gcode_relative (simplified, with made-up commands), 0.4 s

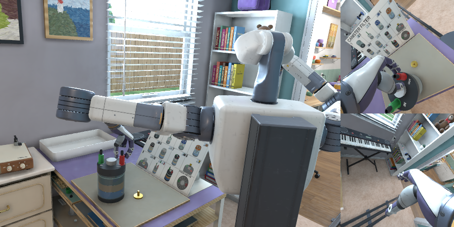R 605 -179 491, 0 0 -100, 100 0 0, 96, tips 15 -12 123, 21 106 124, 4 106 125, -13 107 122, -28 104 102. L 325 485 217, -15 15 -98, -69 69 21, 33, tips 16 -23 124, 24 -71 125, 6 -71 125, -10 -40 66, -21 -39 60. Camera -760 261 710, 97 2 -26, 4 -100 7

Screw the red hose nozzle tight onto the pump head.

T2 G91 G1 X0.6 Y0.3 Z1.0 A1.0 B1.7 C38.4 S27.7
T2 M100 (thumb) -1.0 -5.4 0.3
T2 M100 (index) 0.2 4.1 0.1
T2 M100 (middle) 0.0 4.2 0.2
